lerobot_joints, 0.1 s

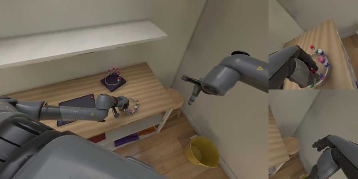R joints 69 70 -65 118 -125 81 -98, 519 -144 1074, 0 0 -100, 96 -28 0, 96, tips 17 -13 122, 29 106 123, 6 107 125, -18 107 121. L joints 4 75 -55 126 7 -37 60, 416 220 859, 0 0 -100, -93 37 0, 5, tips 19 -34 124, 24 -57 124, 6 -55 122, -14 -43 57. Torso joints 751. Camera 119 28 1500, 58 23 -78, 36 -93 0
{"right_j1.pos": 69.5, "right_j2.pos": 70.5, "right_j3.pos": -64.9, "right_j4.pos": 118.5, "right_j5.pos": -125.3, "right_j6.pos": 81.4, "right_j7.pos": -97.8, "right_grip.pos": 100, "right_thumb_x.pos": 16.9, "right_thumb_y.pos": -12.7, "right_thumb_z.pos": 121.9, "right_index_x.pos": 29.1, "right_index_y.pos": 106.0, "right_index_z.pos": 123.5, "right_middle_x.pos": 5.6, "right_middle_y.pos": 107.0, "right_middle_z.pos": 124.6, "right_ring_x.pos": -18.0, "right_ring_y.pos": 106.8, "right_ring_z.pos": 121.1, "left_j1.pos": 3.9, "left_j2.pos": 75.3, "left_j3.pos": -55.3, "left_j4.pos": 125.9, "left_j5.pos": 6.7, "left_j6.pos": -36.6, "left_j7.pos": 60.2, "left_grip.pos": 6, "left_thumb_x.pos": 18.6, "left_thumb_y.pos": -34.5, "left_thumb_z.pos": 123.6, "left_index_x.pos": 24.4, "left_index_y.pos": -57.4, "left_index_z.pos": 124.3, "left_middle_x.pos": 5.6, "left_middle_y.pos": -55.2, "left_middle_z.pos": 122.3, "left_ring_x.pos": -13.6, "left_ring_y.pos": -43.2, "left_ring_z.pos": 56.5, "t1.pos": 750.8}

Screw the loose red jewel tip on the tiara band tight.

{"right_j1.pos": 69.5, "right_j2.pos": 70.3, "right_j3.pos": -64.9, "right_j4.pos": 118.2, "right_j5.pos": -125.3, "right_j6.pos": 81.4, "right_j7.pos": -97.9, "right_grip.pos": 100, "right_thumb_x.pos": 16.8, "right_thumb_y.pos": -12.7, "right_thumb_z.pos": 121.9, "right_index_x.pos": 29.1, "right_index_y.pos": 105.9, "right_index_z.pos": 123.5, "right_middle_x.pos": 5.6, "right_middle_y.pos": 107.0, "right_middle_z.pos": 124.6, "right_ring_x.pos": -18.0, "right_ring_y.pos": 106.8, "right_ring_z.pos": 121.1, "left_j1.pos": 4.2, "left_j2.pos": 75.0, "left_j3.pos": -55.6, "left_j4.pos": 125.4, "left_j5.pos": 7.0, "left_j6.pos": -36.3, "left_j7.pos": 59.9, "left_grip.pos": 3, "left_thumb_x.pos": 18.2, "left_thumb_y.pos": -33.4, "left_thumb_z.pos": 123.6, "left_index_x.pos": 24.4, "left_index_y.pos": -58.5, "left_index_z.pos": 124.4, "left_middle_x.pos": 5.6, "left_middle_y.pos": -56.3, "left_middle_z.pos": 122.4, "left_ring_x.pos": -13.4, "left_ring_y.pos": -42.5, "left_ring_z.pos": 56.9, "t1.pos": 750.5}
